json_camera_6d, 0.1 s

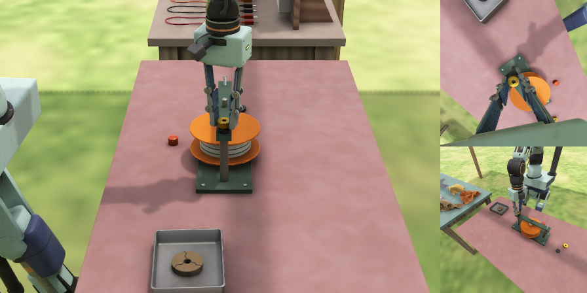R 8 -61 1379, 1 86 52, -94 -17 31, 27. Base. Camera 805, -1 -86 -50
{"arm": {"position": [0.008, -0.061, 1.379], "rotation": [-0.351, 0.487, -0.800, -0.936, -0.170, 0.307], "gripper": 0.027}, "base": [0.000, 0.000, 0.000]}

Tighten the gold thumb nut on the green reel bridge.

{"arm": {"position": [0.008, -0.060, 1.379], "rotation": [-0.722, 0.367, -0.586, -0.691, -0.358, 0.628], "gripper": 0.000}, "base": [0.000, 0.000, 0.000]}
